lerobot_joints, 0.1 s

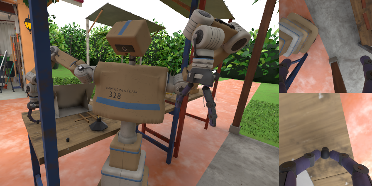R joints 43 122 -101 102 -33 13 130, 17 -654 41, 0 0 -100, 57 -82 0, 14, tips 0 -16 146, 0 14 146. L joints 156 34 -121 111 -84 51 9, 315 283 359, 0 0 -100, 82 57 0, 126, tips 0 75 146, 0 -74 147. Torso joints 494. Base. Camera 763 155 515, -96 -13 -24, -16 98 9
{"right_j1.pos": 42.7, "right_j2.pos": 121.9, "right_j3.pos": -101.0, "right_j4.pos": 101.7, "right_j5.pos": -32.8, "right_j6.pos": 13.3, "right_j7.pos": 129.7, "right_grip.pos": 11, "right_thumb_x.pos": 0.0, "right_thumb_y.pos": -16.4, "right_thumb_z.pos": 145.8, "right_index_x.pos": 0.0, "right_index_y.pos": 14.5, "right_index_z.pos": 146.4, "left_j1.pos": 155.9, "left_j2.pos": 34.4, "left_j3.pos": -121.2, "left_j4.pos": 110.9, "left_j5.pos": -83.9, "left_j6.pos": 50.5, "left_j7.pos": 9.4, "left_grip.pos": 100, "left_thumb_x.pos": 0.0, "left_thumb_y.pos": 75.0, "left_thumb_z.pos": 146.2, "left_index_x.pos": 0.0, "left_index_y.pos": -74.0, "left_index_z.pos": 146.6, "t1.pos": 494.2, "forward.pos": 0.0, "left.pos": 0.0, "turn_left.pos": 0.0}

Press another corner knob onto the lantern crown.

{"right_j1.pos": 38.3, "right_j2.pos": 128.9, "right_j3.pos": -92.6, "right_j4.pos": 105.3, "right_j5.pos": -37.2, "right_j6.pos": 17.9, "right_j7.pos": 124.3, "right_grip.pos": 0, "right_thumb_x.pos": 0.0, "right_thumb_y.pos": -10.9, "right_thumb_z.pos": 144.0, "right_index_x.pos": 0.0, "right_index_y.pos": 6.7, "right_index_z.pos": 143.4, "left_j1.pos": 155.9, "left_j2.pos": 34.5, "left_j3.pos": -121.2, "left_j4.pos": 110.9, "left_j5.pos": -83.9, "left_j6.pos": 50.5, "left_j7.pos": 9.3, "left_grip.pos": 100, "left_thumb_x.pos": 0.0, "left_thumb_y.pos": 75.0, "left_thumb_z.pos": 146.1, "left_index_x.pos": 0.0, "left_index_y.pos": -74.0, "left_index_z.pos": 146.6, "t1.pos": 494.2, "forward.pos": 0.0, "left.pos": 0.0, "turn_left.pos": 0.0}
